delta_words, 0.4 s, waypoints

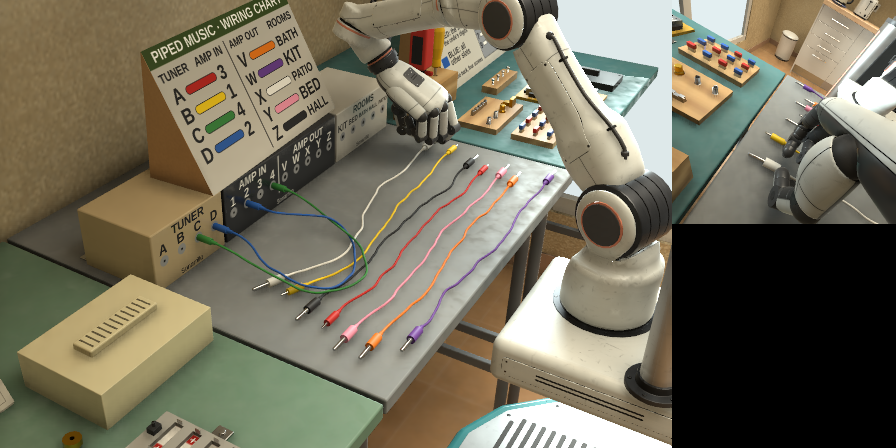R 193 779 1611, 8 98 16, 86 1 -51, 7, tips 24 47 154, 25 88 156, 9 62 105, -14 57 94, -30 55 84. Base. Camera 800, 0 52 85, 100 0 0

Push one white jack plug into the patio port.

R right 4 down 25 away 4 cw 1 close 1t500500500i500499500m499501500r500500499l500500499 B500500500
